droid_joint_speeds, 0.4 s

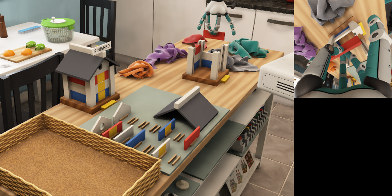R joints 21 47 70 1 63 -130, 681 -233 218, 0 2 -100, -33 95 2, 3, tips 0 -10 146, 89 -29 145, 6 7 146, -6 7 146, -89 -29 145. Torso joints 807. Base. Camera -343 1144 696, 66 -60 -45, -67 -74 1

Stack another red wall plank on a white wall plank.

[0.01, 0.05, -0.04, -0.01, -0.01, 0.02, 0.89, 0.000, 0.000, 0.000, 0.000, 0.000, 0.000, 0.001, 0.001, 0.002, 0.000, 0.000, 0.000, 0.000, 0.000, 0.000, 0.000, 0.000, 0.000, 0.000]
